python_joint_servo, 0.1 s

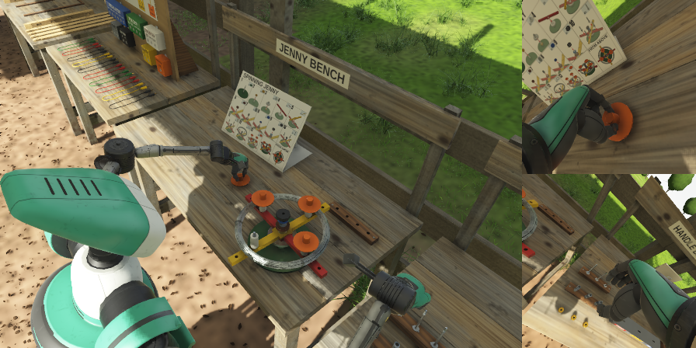R joints 112 76 -72 88 87 -81 6, 553 -443 283, 1 0 -100, 100 10 1, 50, tips 15 14 124, 21 79 126, 3 79 126, -13 80 122, -28 82 109. L joints 96 56 -95 81 59 -54 52, 666 358 30, 1 1 -100, -96 -28 -1, 9, tips 15 -28 124, 19 -60 125, 6 -44 68, -10 -40 60, -21 -40 55. Torso joints 186. Base. Camera 52 -614 1081, 44 60 -67, 81 -59 0
right.servo_j([1.947, 1.333, -1.257, 1.529, 1.523, -1.409, 0.097])
right.gripper.move(0.050)
right.move_thumb(0.015, 0.014, 0.124)
right.move_index(0.021, 0.079, 0.126)
right.move_middle(0.003, 0.079, 0.126)
right.move_ring(-0.013, 0.080, 0.122)
right.move_little(-0.028, 0.082, 0.109)
left.servo_j([1.684, 0.984, -1.661, 1.407, 1.027, -0.943, 0.916])
left.gripper.move(0.009)
left.move_thumb(0.015, -0.028, 0.124)
left.move_index(0.019, -0.060, 0.125)
left.move_middle(0.006, -0.044, 0.068)
left.move_ring(-0.010, -0.040, 0.060)
left.move_little(-0.021, -0.040, 0.055)
torso.move(0.186)
base.move(0.000, 0.000, 0.000)

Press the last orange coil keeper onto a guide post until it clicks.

right.servo_j([1.947, 1.334, -1.257, 1.530, 1.524, -1.409, 0.097])
right.move_middle(0.004, 0.079, 0.126)
left.servo_j([1.737, 1.017, -1.624, 1.484, 1.047, -1.036, 0.908])
left.gripper.move(0.000)
left.move_thumb(0.017, -0.048, 0.117)
left.move_index(0.019, -0.040, 0.117)
left.move_middle(0.006, -0.044, 0.065)
left.move_ring(-0.010, -0.041, 0.057)
left.move_little(-0.021, -0.040, 0.053)
